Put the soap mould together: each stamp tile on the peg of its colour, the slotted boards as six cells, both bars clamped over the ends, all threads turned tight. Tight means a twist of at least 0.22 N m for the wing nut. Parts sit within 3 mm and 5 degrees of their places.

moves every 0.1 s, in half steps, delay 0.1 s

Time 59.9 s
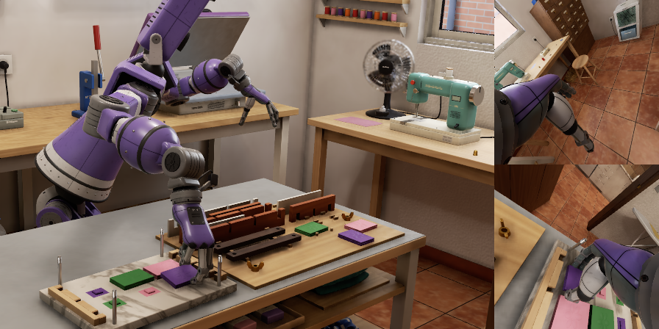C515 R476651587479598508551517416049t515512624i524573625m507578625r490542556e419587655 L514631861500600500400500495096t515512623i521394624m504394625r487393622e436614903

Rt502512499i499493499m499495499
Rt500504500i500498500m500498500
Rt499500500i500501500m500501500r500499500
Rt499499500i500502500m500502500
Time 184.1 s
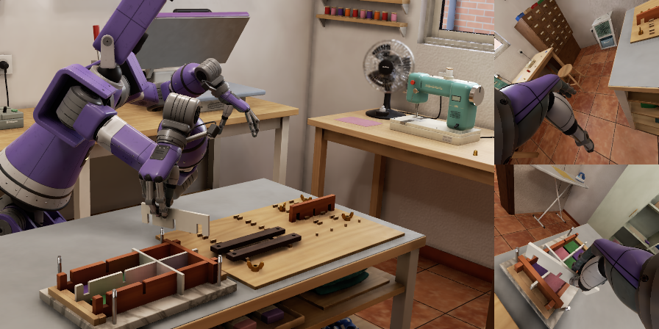C515 R457624600504600498451501413002t516538624i524555625m507554626r490542556e458625677 L496631822500600500400500507096t515512623i521394624m504394625r487393622e423614873

R425494398496534499500e471462419
R430502408496530499500
R449524431498522499500
R472544461498514499500
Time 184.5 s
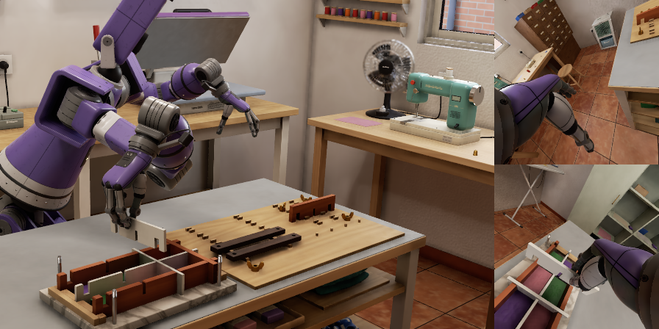C515 R442623580504600497432501426002t516538624i524555625m507554626r490542556e454616662 L496631822500600500400500507096t515512623i521394624m504394625r487393622e423614873

R490548483
R497538495
R500520500
Ri498493497m499494497r500501500
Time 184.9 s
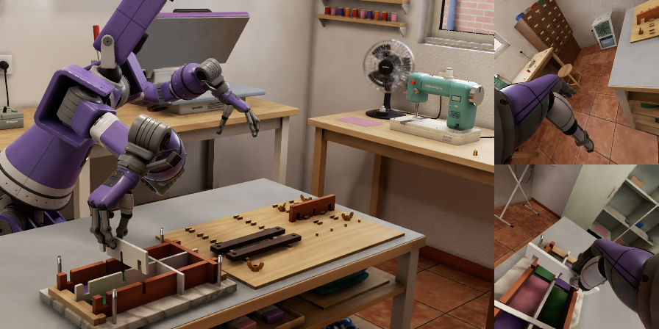C515 R438632574504600496428501431002t516538624i524555625m507554626r490542556e451620659 L496631822500600500400500507096t515512623i521394624m504394625r487393622e423614873

R502500501
hold
R500502500499500502500
R500510500499496504500
